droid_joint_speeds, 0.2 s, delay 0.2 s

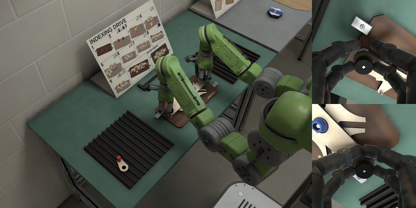R joints -4 1 63 52 114 155 158, 542 -167 55, 1 0 -100, 76 -65 0, 0, tips 18 -8 141, 18 4 139, -18 20 146, -18 -19 146. L joints -13 6 59 50 65 -154 -160, 546 89 56, 0 0 -100, 52 -85 0, 13, tips 19 16 144, 18 -13 144, -18 -20 146, -18 21 146. Torso joints 695. Base. Camera 27 742 1114, 42 -47 -78, -75 -66 0

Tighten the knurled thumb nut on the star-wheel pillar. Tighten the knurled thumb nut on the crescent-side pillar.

[0.00, 0.00, 0.00, 0.00, 0.00, 0.00, 0.00, 0.94, 0.000, 0.049, -0.015, 0.000, -0.066, -0.022, 0.000, -0.063, -0.024, 0.000, 0.063, -0.024, 0.00, 0.00, 0.00, 0.00, 0.00, 0.00, 0.00, 1.00, 0.000, -0.043, -0.024, 0.000, 0.054, -0.035, 0.000, 0.058, -0.039, 0.000, -0.058, -0.037, 0.000, 0.000, 0.000, 0.00]
